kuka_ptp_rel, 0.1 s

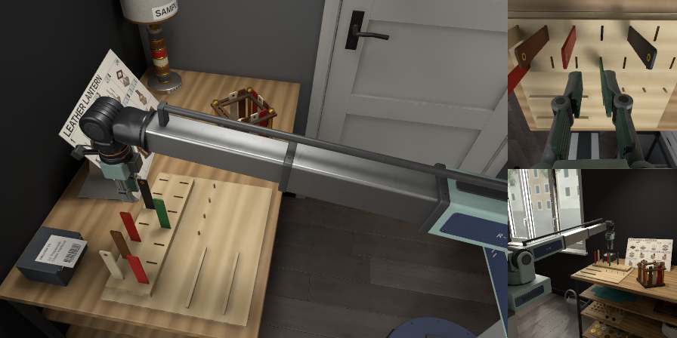R joints 3 95 246 246 0 -94 -6, 998 -54 204, 0 0 -100, 5 -100 0, 22. Torso joints 626. Base. Camera 604 458 917, 12 -66 -74, -98 -19 1

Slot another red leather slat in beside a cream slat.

PTP_REL {A1 -0.17, A2 -0.70, A3 0.3, A4 0.4, A5 -0.01, A6 0.71, A7 0.17}
